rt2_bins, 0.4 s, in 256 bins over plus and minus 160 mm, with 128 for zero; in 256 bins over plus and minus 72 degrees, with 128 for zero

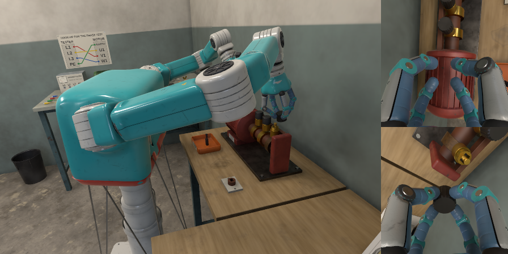R 534 -84 233, 22 2 -97, 96 16 23, 23, tips 0 -17 121, 17 0 122, 0 19 122, -19 0 122. L 457 152 253, 37 -37 -85, -52 -84 15, 28, tips 0 20 123, 20 0 124, 0 -21 123, -21 0 123. Base. Camera 320 -767 505, -8 91 -40, 100 6 -8

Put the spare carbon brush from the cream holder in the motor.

0 128 161 114 124 145 173 239 128 128 128 128 128 128 128 128 128 128 128 128 104 188 141 108 115 128 198 128 128 128 128 128 128 128 128 128 128 128 128 128 128 128
